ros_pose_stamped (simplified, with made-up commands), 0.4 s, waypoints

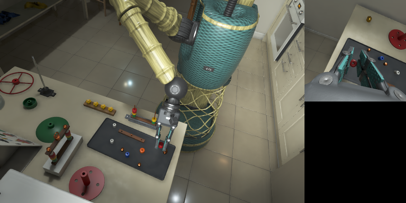R 764 -129 101, 58 4 -81, 5 -100 0, 20. Base. Camera 1188 -121 818, -65 -11 -75, -30 95 11
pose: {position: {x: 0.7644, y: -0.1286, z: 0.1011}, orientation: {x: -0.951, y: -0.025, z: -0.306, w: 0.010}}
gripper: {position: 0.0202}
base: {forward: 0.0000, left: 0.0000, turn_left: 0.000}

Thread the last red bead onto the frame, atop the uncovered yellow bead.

pose: {position: {x: 0.6967, y: -0.1775, z: 0.1403}, orientation: {x: -0.953, y: 0.004, z: -0.304, w: -0.003}}
gripper: {position: 0.0000}
base: {forward: -0.0002, left: 0.0000, turn_left: 0.000}
